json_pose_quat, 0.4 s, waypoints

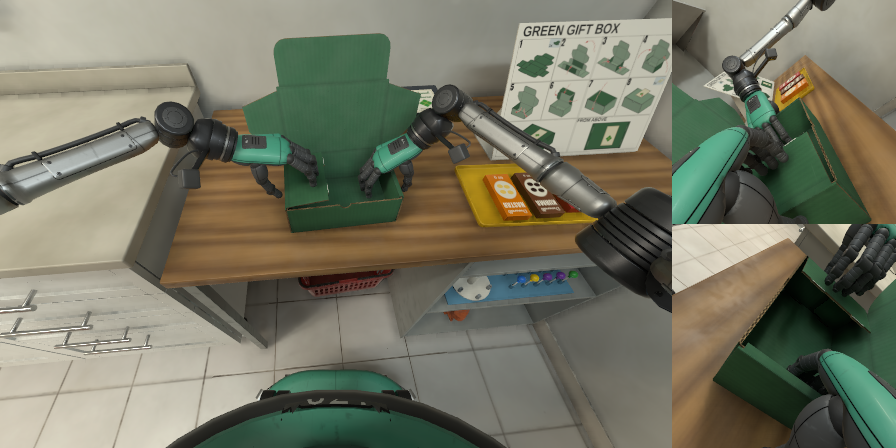R 547 -122 20, 2 -5 -100, -12 99 -6, 72, tips 15 3 124, 21 90 126, 4 91 125, -13 91 122, -28 93 108. L 489 85 92, 7 -32 -95, -17 93 -33, 61, tips 15 -10 124, 21 -86 125, 4 -86 125, -12 -85 122, -28 -87 109. Base. Head 0 49. Camera 121 0 481, 58 0 -82, 0 -100 0
{"right": {"position": [0.547, -0.122, 0.020], "rotation": [0.007, -0.059, 0.998, -0.027], "gripper": 0.072, "thumb": [0.015, 0.003, 0.124], "index": [0.021, 0.090, 0.126], "middle": [0.004, 0.091, 0.125], "ring": [-0.013, 0.091, 0.122], "little": [-0.028, 0.093, 0.108]}, "left": {"position": [0.489, 0.085, 0.092], "rotation": [0.020, -0.090, 0.982, -0.164], "gripper": 0.061, "thumb": [0.015, -0.010, 0.124], "index": [0.021, -0.086, 0.125], "middle": [0.004, -0.086, 0.125], "ring": [-0.012, -0.085, 0.122], "little": [-0.028, -0.087, 0.109]}, "base": [0.000, 0.000, 0.000], "head": [-0.001, 0.850]}

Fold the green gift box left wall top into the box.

{"right": {"position": [0.546, -0.123, 0.007], "rotation": [0.003, -0.058, 0.997, -0.045], "gripper": 0.075, "index": [0.021, 0.095, 0.125], "middle": [0.003, 0.093, 0.127], "little": [-0.028, 0.092, 0.108]}, "left": {"position": [0.491, 0.083, 0.086], "rotation": [0.019, -0.091, 0.983, -0.158], "gripper": 0.060, "index": [0.021, -0.085, 0.125], "middle": [0.004, -0.085, 0.125], "little": [-0.028, -0.086, 0.109]}}
